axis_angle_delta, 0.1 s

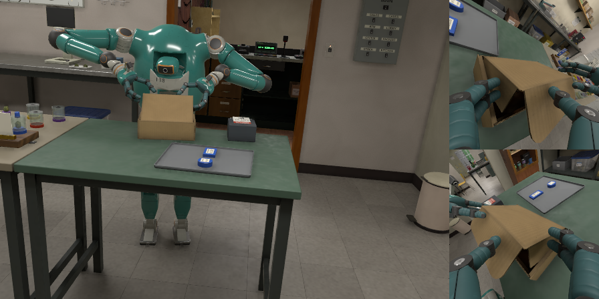R 480 -100 989, 45 72 -53, 72 -64 -26, 77, tips 0 -47 146, 12 47 147, -12 46 147. L 475 83 969, 55 -68 -49, -40 -72 56, 79, tips 0 49 145, 12 -47 146, -12 -47 147. Base. Camera 2216 6 1334, -94 14 -32, 12 99 7

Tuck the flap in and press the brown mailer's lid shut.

right position: 0.0 0.6 0.7; rotation: -0.47 -0.57 0.67 14.2; gripper: 7.7; thumb: 0.0 0.0 0.0; index: 0.0 0.0 0.0; middle: 0.0 0.0 0.0
left position: 0.0 0.0 -0.1; gripper: 6.3; thumb: 0.0 -0.4 0.0; index: 0.0 0.0 0.0; middle: 0.0 0.3 0.0
base: 0.0 0.0 0.0
